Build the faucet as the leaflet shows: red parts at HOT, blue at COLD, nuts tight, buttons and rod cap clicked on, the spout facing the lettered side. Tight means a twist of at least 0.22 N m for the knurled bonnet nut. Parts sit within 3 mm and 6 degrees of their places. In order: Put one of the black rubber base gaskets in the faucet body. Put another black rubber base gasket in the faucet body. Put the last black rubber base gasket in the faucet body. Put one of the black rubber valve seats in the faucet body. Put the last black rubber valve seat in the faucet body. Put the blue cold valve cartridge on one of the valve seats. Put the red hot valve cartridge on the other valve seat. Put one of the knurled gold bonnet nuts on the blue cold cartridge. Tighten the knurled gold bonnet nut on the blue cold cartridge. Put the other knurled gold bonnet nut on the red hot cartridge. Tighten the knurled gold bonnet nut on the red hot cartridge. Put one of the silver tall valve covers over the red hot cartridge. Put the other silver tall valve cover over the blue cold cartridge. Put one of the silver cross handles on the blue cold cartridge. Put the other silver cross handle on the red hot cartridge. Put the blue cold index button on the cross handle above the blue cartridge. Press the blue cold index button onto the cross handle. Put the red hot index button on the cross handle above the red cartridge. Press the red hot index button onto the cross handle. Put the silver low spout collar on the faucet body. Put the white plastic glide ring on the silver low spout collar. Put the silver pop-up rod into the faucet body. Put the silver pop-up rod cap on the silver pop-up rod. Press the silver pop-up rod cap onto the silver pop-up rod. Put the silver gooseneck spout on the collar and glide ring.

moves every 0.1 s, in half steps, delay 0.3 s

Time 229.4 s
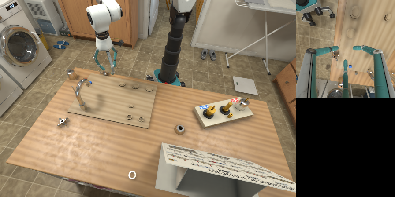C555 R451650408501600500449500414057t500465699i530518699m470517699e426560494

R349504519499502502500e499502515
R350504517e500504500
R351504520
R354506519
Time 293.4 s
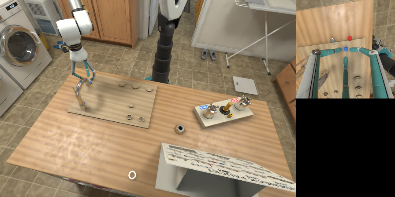C555 R421662401500600500576500565031t500478699i519511700m481511699e412530471

hold
R504498500
R505498498
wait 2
R503498499
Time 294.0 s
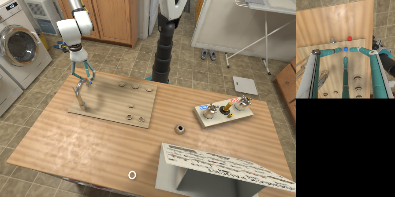C555 R421662401500600500576500565031t500478699i519511700m481511699e412530471

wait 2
R503520503
R505542504
R505554504
R503548503
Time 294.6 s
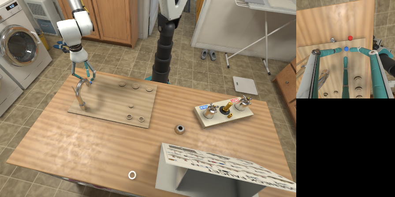C555 R421663400500600500576500565031t500478699i519511700m481511699e412530471

R504530501e495520485
R504514501498500499500
hold
hold
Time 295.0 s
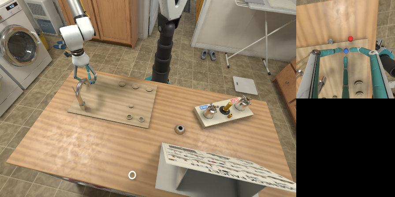C555 R421670400500600501576500565031t500478699i519511700m481511699e412532467

hold
Rt500505500i496498500m504498500
hold
Rt500505500i496498500m504498500
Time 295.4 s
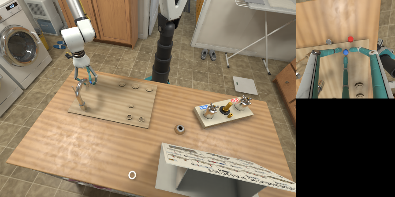C555 R421672401500600500576500565031t500478699i519511700m481511699e411534467

Rt500505500i496497500m504498500
Rt500505500i496498500m504498500
Rt500505500i496498500m504498500
Rt500499500i499500500m504497500
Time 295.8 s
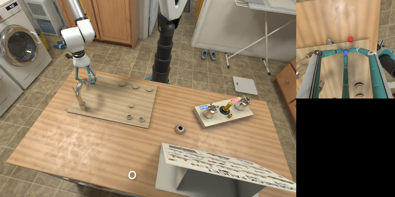C555 R421672401500600500576500565021t500484699i516509699m485509699e411534467

Rt500503498i495497498m504497498
R502500501t500508497i490494496m508495496
Rt500513495i485491494m512493494
Rt500511496
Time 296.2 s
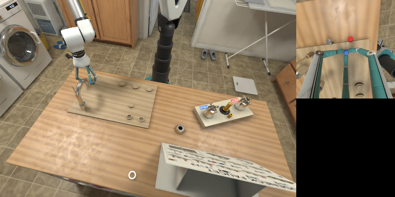C555 R421672401500600500576500565017t500486700i514508700m488507700e411534467

hold
R502496501t500510497m512493496
R502494501
R502488501
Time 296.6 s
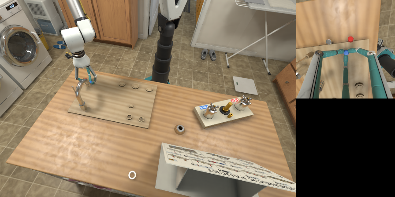C555 R421672401500600500576500565014t500488698i513508699m489507699e411534467

R504480501
R504470501
R504458501
R502458501
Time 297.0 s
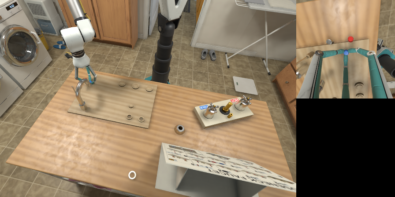C555 R421671400500600500576500565014t500488698i513508699m489507699e411534467

hold
R502484501
Ri487490494
hold
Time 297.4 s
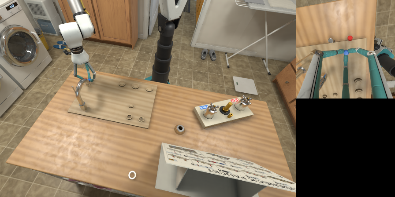C555 R422665401500600500576500565014t500488698i513508699m489507699e412531470

hold
hold
hold
hold
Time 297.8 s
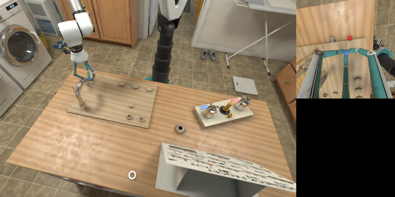C555 R421664401500600500576500565014t500488699i513508699m489507699e412530470

R501498503
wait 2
R507474498
R519452495e502494511
R551438485e502492505
R588442476e501500487
R616456465e498510461
R632468458e497518441
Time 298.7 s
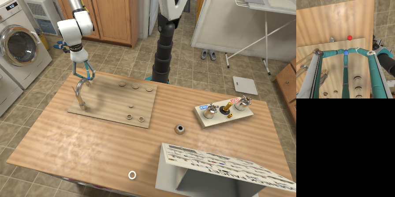C555 R422662400500600500576500565014t500488699i513507699m489507699e413529471

R637476456e496528428
R639478457e497536419
R641478458e500542412
R641478456e502548405
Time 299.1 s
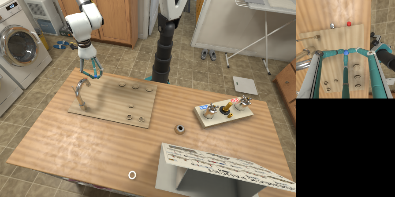C555 R437654395500600500576500565014t500488699i513507699m489507699e413529469

R641478458501500498500
R641478458
R641478458
R641478458
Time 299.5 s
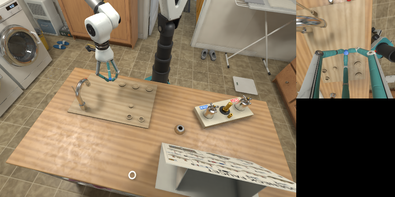C555 R459651388500600500576500565014t500488699i513507699m489507699e412535455

R641478458
R641478458
R640476459
R640476459
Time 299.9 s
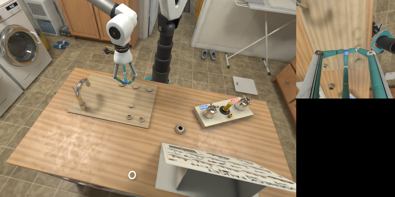C555 R481647381500600500576500565014t500488699i513507699m489507699e415544437

R640476459
R640478459
R638478459t500509498i487490495m513493495
R638478459e606550403
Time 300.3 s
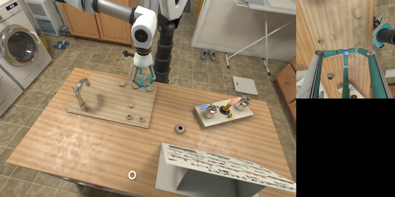C555 R504644374500600500576499565014t500488699i513507699m489507699e424555417

R637476461e611544412
R639476461t500511496i486492495m511493495e620538417
R639476461e620530426
R639478461e626524433
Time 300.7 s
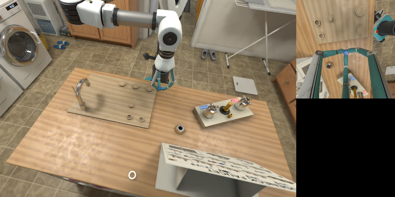C555 R526641366501600501576499565014t500487699i514506699m490506699e440567400

R638476459e627520442
R637476461e631516450
R638476459e634510457
R637478461
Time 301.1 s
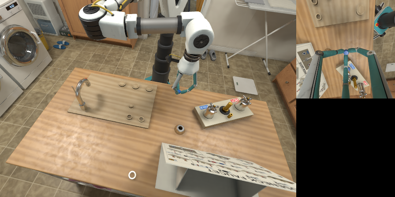C555 R548638359500600501576499565014t500488699i514507699m490507699e461572386

R635478462
R625480464
R598494473
R565508482
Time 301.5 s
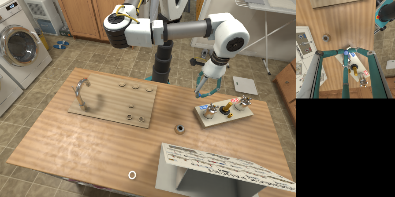C555 R570634352500600501576499565014t500488699i514507699m490507699e483574378

R533514493
R513510499
R504504501499500497500
R501502503
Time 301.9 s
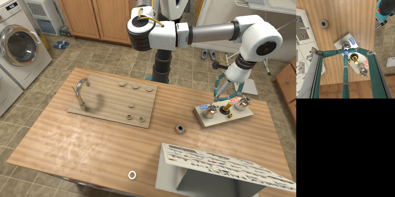C555 R587633347500600501576499565014t500488699i514507699m490507699e501574376

hold
hold
hold
hold
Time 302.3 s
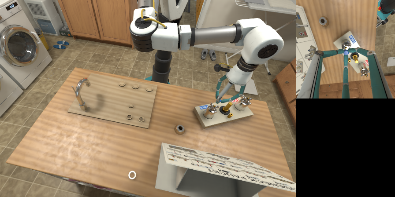C555 R589635346501600501576499565014t500488699i514507699m490507699e502575376

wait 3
R500498506t501510497m510492496
hold
hold
Ri485491494
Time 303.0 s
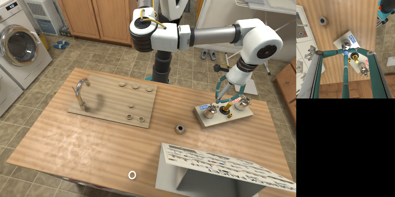C555 R589635346501600501576499565014t500488699i514507699m490507699e502575376

hold
hold
R502516505500500504500
R506534507500500506500
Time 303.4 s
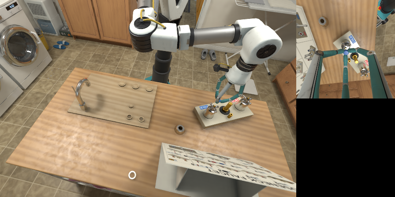C555 R589635346501600501576499565014t500488699i513507699m489506699e502575376

R506548507500500506500
R505548504
R501534503
hold
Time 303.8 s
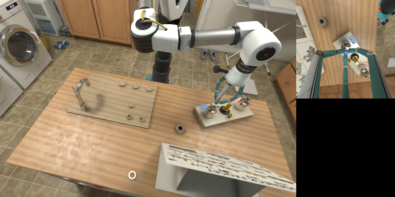C555 R589638347499600501576500565014t500488699i513507699m489506699e503576376

Rt501510497i486490495m511494496
R500500504
R500500504
hold
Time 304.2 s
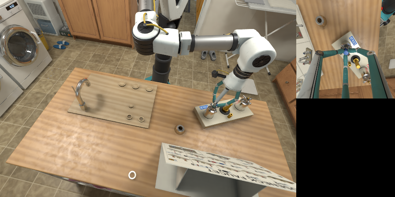C555 R589644347498600501576501565014t500488699i513507699m489506699e504579376

hold
hold
R501500503
R502502501
R502506501
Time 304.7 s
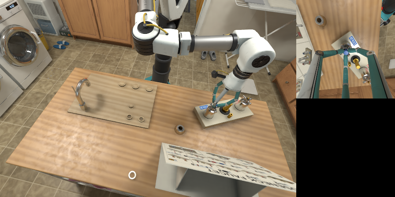C555 R589644347498600501576501565014t500488699i513507699m489506699e504579377

R501510503
hold
R500504504
hold
hold
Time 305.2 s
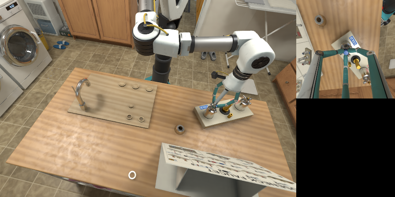C555 R589646346498600501576501565014t500487699i513507699m489506699e504579377

hold
Rt500505498i493495497m505497498
Rt500501500i500500501m501500500
Rt500499500i501501500m499501500
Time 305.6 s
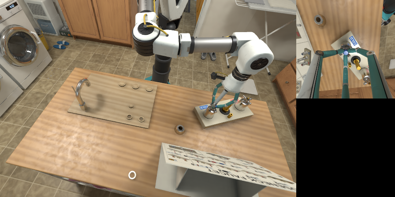C555 R589646347498600501576501565014t500487699i513507699m489506699e504580377

Rt500499500i502501500m499501500
Rt500498500m498501500
Rt500498500i502501500m498502500
Rt500498500
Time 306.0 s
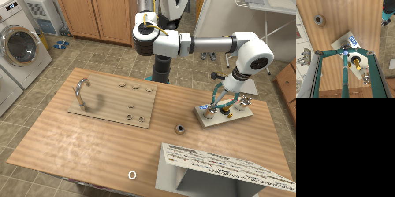C555 R589646347498600501576501565016t500486700i514508700m488506699e504580377

Rt500498500
Rm499501500
hold
R501494503
